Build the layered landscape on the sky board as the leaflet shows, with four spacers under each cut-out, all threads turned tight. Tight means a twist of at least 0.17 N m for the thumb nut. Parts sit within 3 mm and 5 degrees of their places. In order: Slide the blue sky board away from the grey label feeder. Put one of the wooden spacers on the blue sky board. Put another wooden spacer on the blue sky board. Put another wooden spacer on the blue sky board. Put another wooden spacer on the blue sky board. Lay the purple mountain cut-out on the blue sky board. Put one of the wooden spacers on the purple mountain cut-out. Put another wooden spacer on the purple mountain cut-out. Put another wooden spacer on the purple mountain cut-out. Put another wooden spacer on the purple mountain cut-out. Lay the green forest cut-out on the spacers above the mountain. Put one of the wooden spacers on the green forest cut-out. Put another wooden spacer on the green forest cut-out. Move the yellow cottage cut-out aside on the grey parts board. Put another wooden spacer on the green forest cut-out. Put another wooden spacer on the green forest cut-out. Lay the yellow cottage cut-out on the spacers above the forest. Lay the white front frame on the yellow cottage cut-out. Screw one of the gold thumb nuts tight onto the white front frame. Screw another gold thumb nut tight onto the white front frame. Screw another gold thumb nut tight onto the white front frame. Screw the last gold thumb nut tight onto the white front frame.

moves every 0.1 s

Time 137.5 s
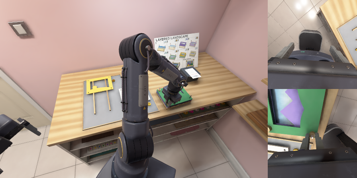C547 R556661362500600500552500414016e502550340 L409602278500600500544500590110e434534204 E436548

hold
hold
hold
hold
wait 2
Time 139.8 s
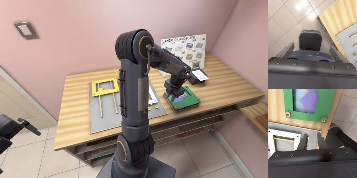C547 R557647362500600500552500414028e502543330 L409603278501600500544500590110e436534203 E436548

hold
hold
hold
hold
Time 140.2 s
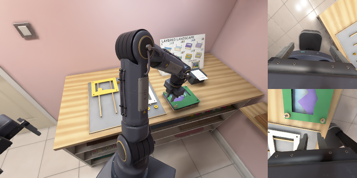C547 R556647362500600500552500414028e501543330 L409603278500600500544500590110e434534204 E436548

hold
R494499501500498500506
R486499504500496500500
R473499509500493500500
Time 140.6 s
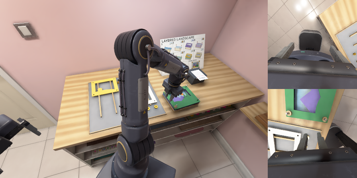C547 R553647364500600500554500416031e500542329 L409603278500600500544500590110e434534204 E436548

R462500512500490500500
R454499515500488500500
R452499517500487500500e481497492
R450499517500486500500e478500495
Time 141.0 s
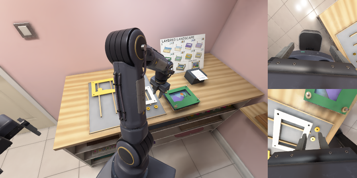C547 R535647371500600500568500427034e494540324 L409603278500600500544500590110e434534204 E436548

R450499517500486500500e479501496
R450499517500486501500e480502497
R450499517500486501500
R450499517501487501500
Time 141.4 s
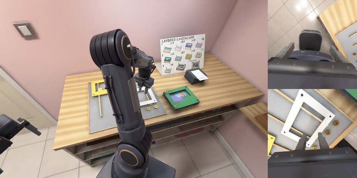C547 R513647379500600500582500443034e484541323 L409603278500600500544500590110e434534204 E436548

R450499517501487501500
R451499517500486500500
R450499517500486500500
R449499517500486500500e476511505
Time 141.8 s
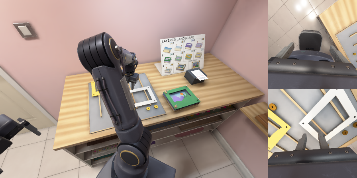C547 R490647387500600500592500461034e475544324 L409602278500600500544500590110e435534204 E436548

R450499517500487501500e476513505
R450500517501486501500
R450499517501486501500
R451498517500487500500
